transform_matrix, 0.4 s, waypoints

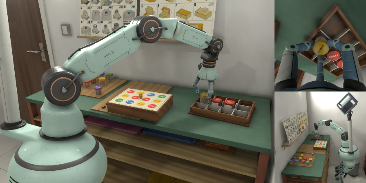R 528 -380 69, 2 7 -100, 12 -99 -7, 40, tips 0 -26 146, 25 15 146, -24 14 146. Base. Camera -570 -589 535, 82 44 -37, 45 -89 -5
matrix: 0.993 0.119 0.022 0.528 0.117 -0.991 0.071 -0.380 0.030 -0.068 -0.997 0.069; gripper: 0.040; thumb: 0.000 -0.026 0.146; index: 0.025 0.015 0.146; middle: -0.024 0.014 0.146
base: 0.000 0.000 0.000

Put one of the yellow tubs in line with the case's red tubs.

matrix: 0.993 0.119 0.023 0.528 0.117 -0.991 0.070 -0.380 0.031 -0.066 -0.997 0.053; gripper: 0.026; thumb: 0.000 -0.025 0.145; index: 0.023 0.014 0.146; middle: -0.022 0.014 0.146
